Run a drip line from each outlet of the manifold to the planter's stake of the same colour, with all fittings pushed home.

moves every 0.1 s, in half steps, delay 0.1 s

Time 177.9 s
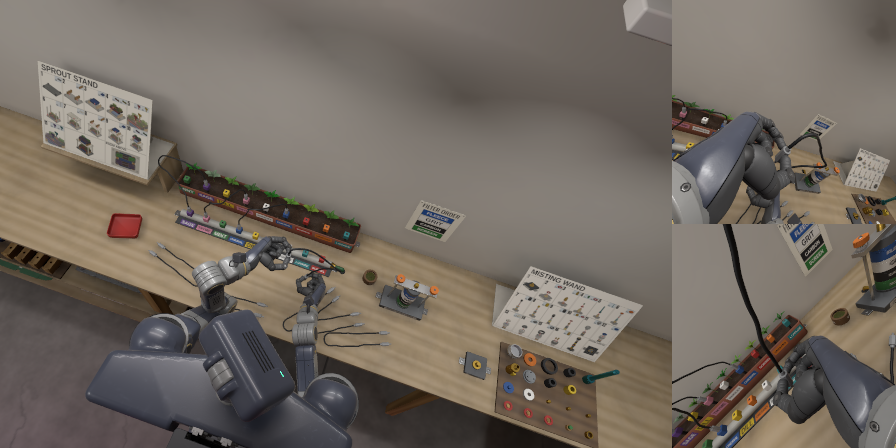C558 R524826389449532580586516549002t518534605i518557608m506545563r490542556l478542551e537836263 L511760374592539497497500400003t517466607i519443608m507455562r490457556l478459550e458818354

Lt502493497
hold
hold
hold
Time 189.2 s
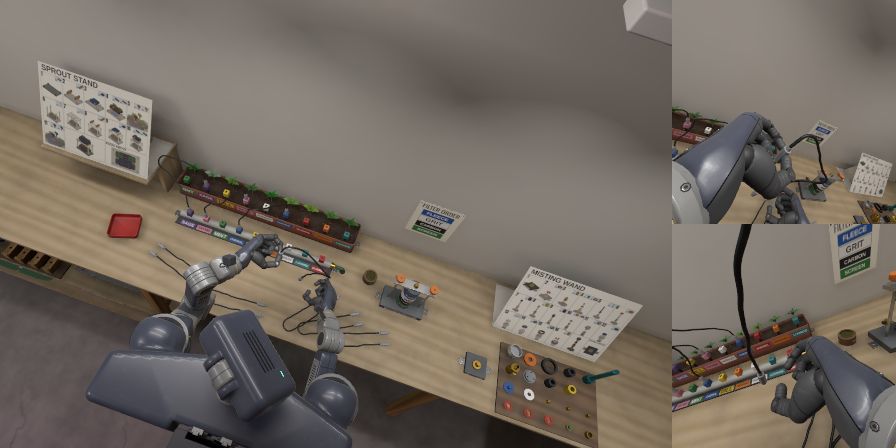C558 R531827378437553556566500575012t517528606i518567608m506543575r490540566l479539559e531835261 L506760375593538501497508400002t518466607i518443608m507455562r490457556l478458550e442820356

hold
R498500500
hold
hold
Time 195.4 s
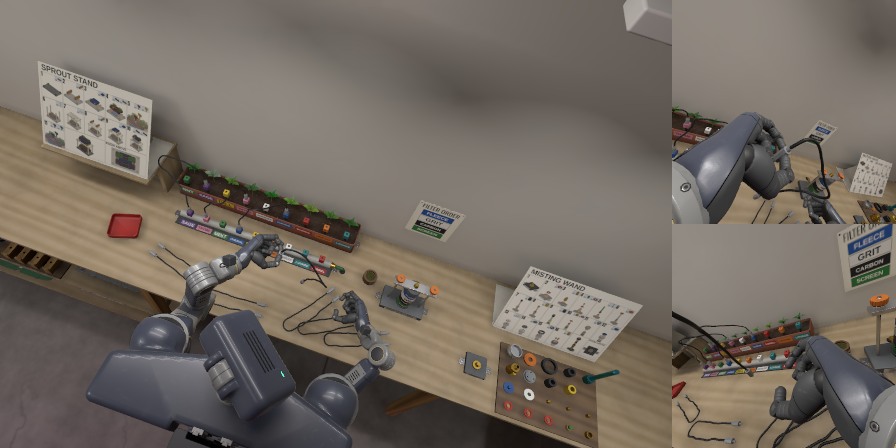C558 R555818360421548537541498591018t517523606i517570608m506543575r490540566l479539559e536838274 L506760375593538501497508400001t517465606i519443608m507455562r490457556l478459551e442820356

R524488480495504495500
R512494488
hold
hold
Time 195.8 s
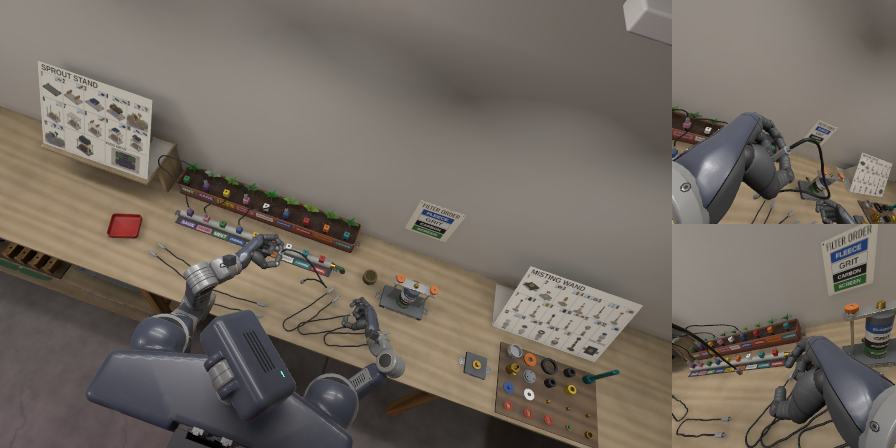C558 R561816355424553538545500589018t517523606i517570608m506543575r490540566l479539559e540838277 L506760375593538501497508400001t517465606i519443608m507455562r490457556l478459551e442820356

hold
hold
R486504510504498503500
R470512521508494503500
R453520534511492506500
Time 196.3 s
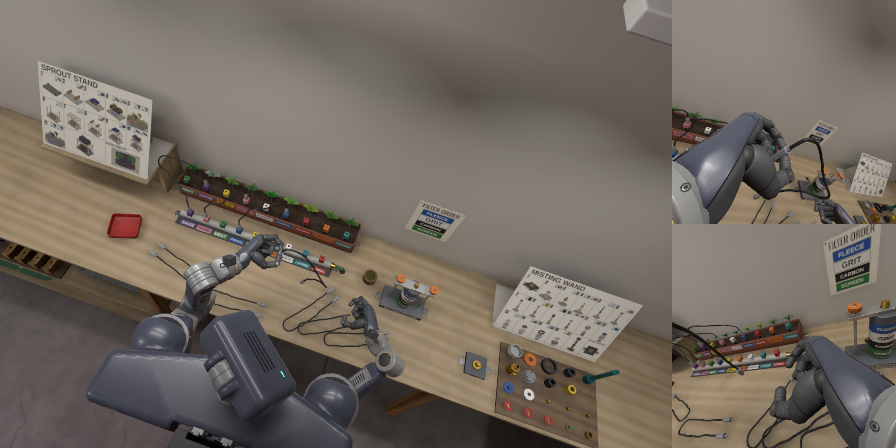C558 R559817357423551538543499590018t517523606i517570608m506543575r490540566l479539559e539838276 L506760375593538501497508400001t517465606i519443608m507455562r490457556l478459551e442820356

R443528545515490509500
R439532548515490509500
R438534550515490509500
R440536554514492511500
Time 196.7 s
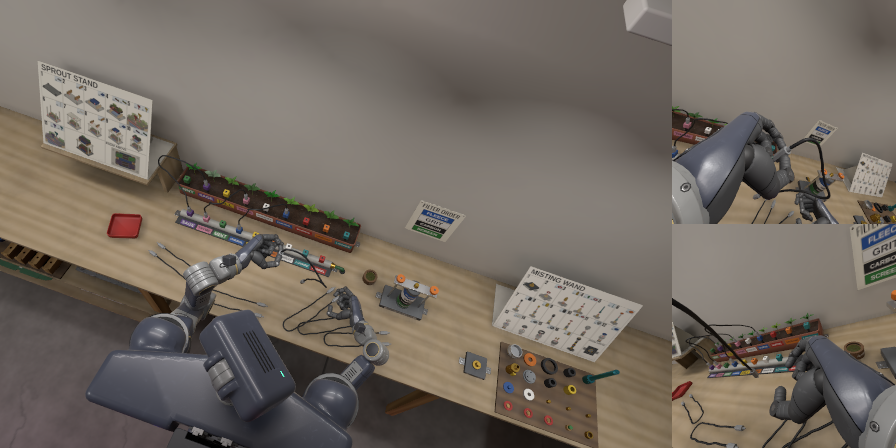C558 R545824369416542536535491593018t517523606i517570608m506543575r490540566l479539559e535837271 L506760375593538501497508400001t517465606i519443608m507455562r490457556l478459551e442819356

R439536556512492510500
R433532557511492508500
R429526557511494508500
R440514542507498505500
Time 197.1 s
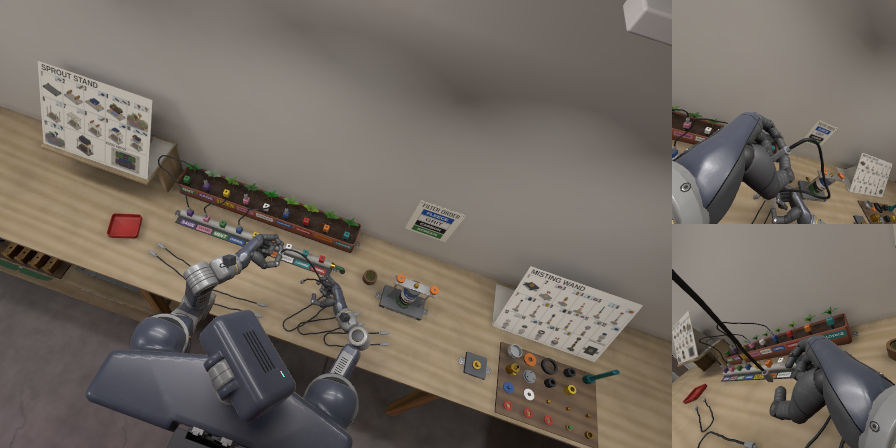C558 R532830380412534533530486594018t517523606i517570608m506543575r490540566l479539559e536837271 L506760375593538501497508400001t517465606i519443608m507455562r490457556l478459551e442819356

R455504525504500503500
R476498510502500500500
hold
Lt504486493i503516488
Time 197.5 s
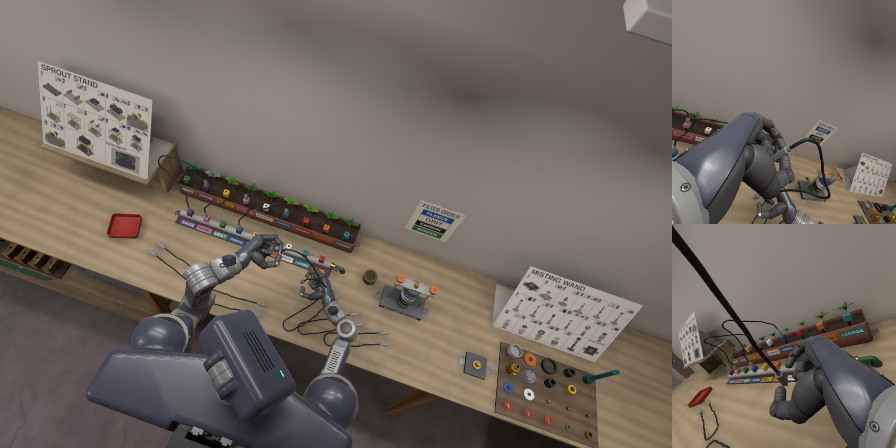C558 R524831385411531533530484594018t517523606i517570608m506543575r490540566l479539559e538838272 L506760375593538501497508400001t517465606i519443608m507455562r490457556l478459551e442819356

R500500498
hold
hold
hold
